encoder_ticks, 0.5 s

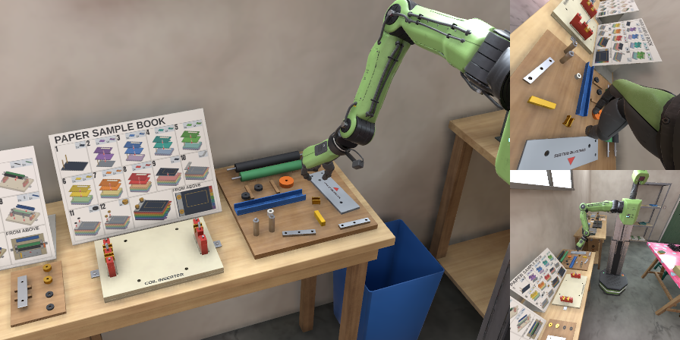R joints -61 85 109 -48 92, 261 -536 110, -21 -32 -92, 92 -39 -7, 16, tips 15 25 125, 15 68 126, 6 43 74, -10 40 66. Torso joints 861. Base. Camera 832 621 1052, -26 -77 -58, -95 33 -1
1356,3017,3284,1501,3096,16,15,25,125,15,68,126,6,43,74,-10,40,66,861,0,0,2048

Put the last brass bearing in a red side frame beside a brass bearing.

1515,2770,3127,1731,2855,17,15,24,125,15,69,126,6,43,74,-10,41,66,861,0,0,2048
